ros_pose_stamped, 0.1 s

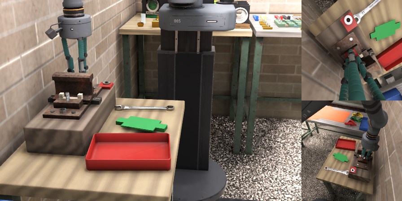R 481 -317 146, 0 0 -100, -15 99 0, 29. Base. Camera 1583 81 521, -92 -14 -37, -14 99 -1
pose: {position: {x: 0.4811, y: -0.3169, z: 0.1456}, orientation: {x: 0.073, y: -0.997, z: -0.002, w: 0.001}}
gripper: {position: 0.0292}
base: {forward: 0.0000, left: 0.0000, turn_left: 0.000}

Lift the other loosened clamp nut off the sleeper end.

pose: {position: {x: 0.4811, y: -0.3169, z: 0.1456}, orientation: {x: -0.175, y: -0.985, z: 0.002, w: -0.001}}
